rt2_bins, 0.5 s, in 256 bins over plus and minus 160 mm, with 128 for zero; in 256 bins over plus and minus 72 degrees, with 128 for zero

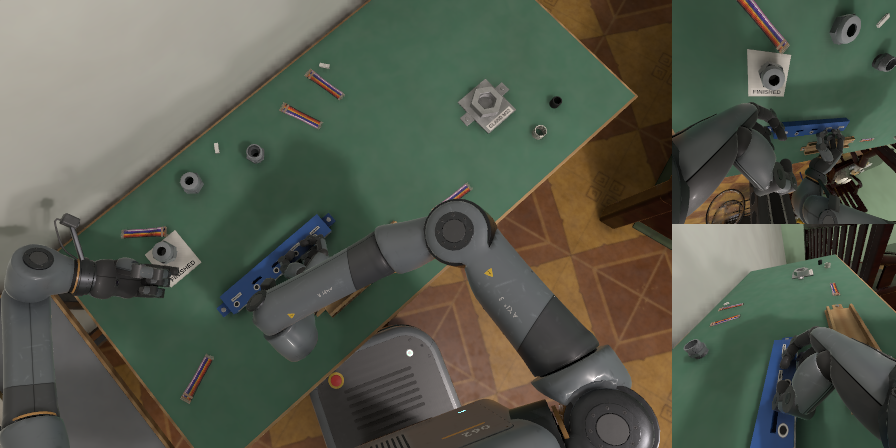R 479 78 20, 67 25 -70, 20 -97 -15, 9, tips 17 27 108, 25 61 110, 6 44 69, -13 41 61. L 490 300 134, -40 -92 -1, 1 -2 100, 16, tips 17 -24 107, 26 -68 109, 6 -44 75, -13 -41 66. Camera 319 43 1057, 17 -5 -98, -34 -94 -1

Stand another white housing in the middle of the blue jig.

0 128 128 128 128 128 128 211 128 126 128 129 133 128 128 128 133 128 127 131 128 128 128 128 128 128 212 128 128 128 128 128 128 128 128 128 128 128 128
